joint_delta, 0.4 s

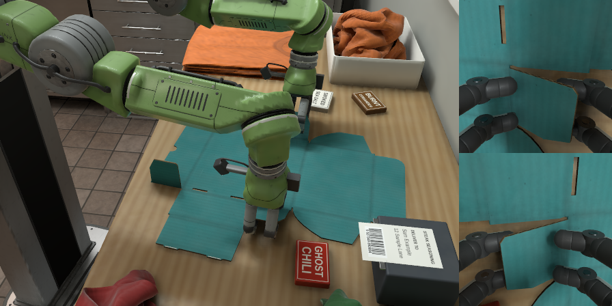R joints 2 21 42 24 45 -106 -59, 613 -165 10, 0 20 -98, 0 98 20, 30, tips 18 -23 131, 18 23 131, -18 23 131, -18 -23 130. L joints -2 24 27 41 48 -112 -51, 611 124 10, 0 -21 -98, 0 98 -21, 30, tips 18 23 130, 18 -23 131, -18 -23 131, -18 23 131. Torso joints 827. Base. Camera 709 -727 613, -22 75 -63, 96 28 0

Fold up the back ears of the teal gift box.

R457484540504474474561499t500500500i500500501m500500500r500500500 L459492531505479470559501t500500500i500500500m500500500r500500500 B500500500
